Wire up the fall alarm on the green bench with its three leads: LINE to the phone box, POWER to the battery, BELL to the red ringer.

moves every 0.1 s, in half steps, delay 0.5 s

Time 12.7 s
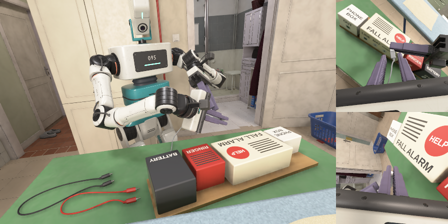C522 R548565385578548541466586463007e435557395 L539558397522568430444450434031e569549491

L506518479
L509526474500498503500
L509528471
L507522475
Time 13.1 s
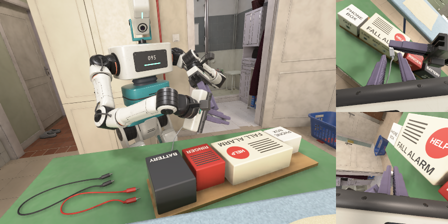C522 R548565385578548540466587463007e435557396 L539558397522568430444450434031e569549491

L504514483
L502508493
hold
hold
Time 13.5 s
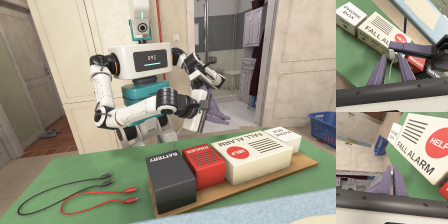C522 R548565385578548540466587463007e435557396 L541563391522569431445450433031e567551491

L500502500500500500468
hold
hold
hold
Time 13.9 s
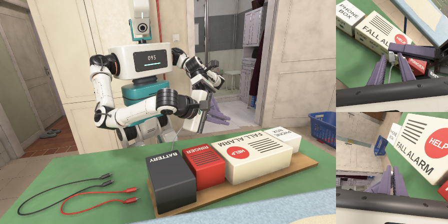C522 R548566384578548540466586463007e435557396 L541565389522568430445449433031e567551491

hold
hold
hold
hold
R500500500501500502521
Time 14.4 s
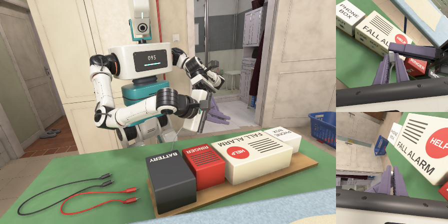C522 R548565385578548540466587463007e435557396 L541565389522568430445449433015e567551491

hold
hold
R500500500
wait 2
R499498496
R495494488
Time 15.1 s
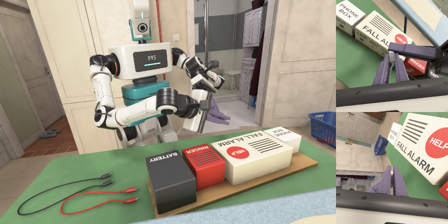C522 R548565385578548540465587464021e435557395 L541565389522568430445449433015e567551491

R490488474496500501500 L507502502500502497500
R484480458493496504500 L521508506503506495500
R472476453488492505500 L540516513506512492500
R457480460480488507500 L565526520508518485500
R441490477474484510500 L582534527510524481500
